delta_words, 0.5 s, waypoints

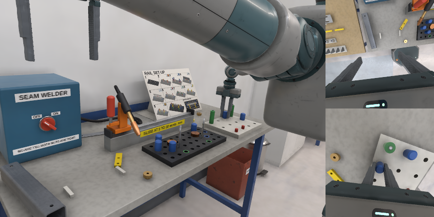R 392 403 1295, 0 100 0, 82 0 -58, 28. L -212 45 520, 0 100 0, 71 0 71, 128. Base. Camera 444, 2 28 96, 100 -6 0

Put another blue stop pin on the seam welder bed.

R left 2 up 50 near 31 tipaway 0 close 27 L right 0 B500500500
